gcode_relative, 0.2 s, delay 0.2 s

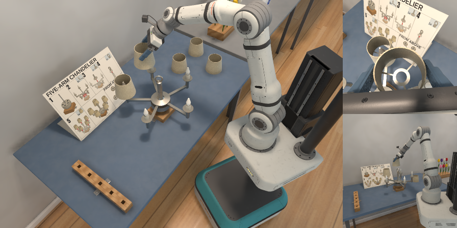R 387 -527 360, 61 -24 -75, -36 -93 1, 85. Base. Camera 676 426 1157, -25 -56 -79, -90 43 -2

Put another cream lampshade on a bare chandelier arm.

G91 G1 X18.3 Y43.4 Z9.6 A-0.4 B0.0 C1.8 S80.8
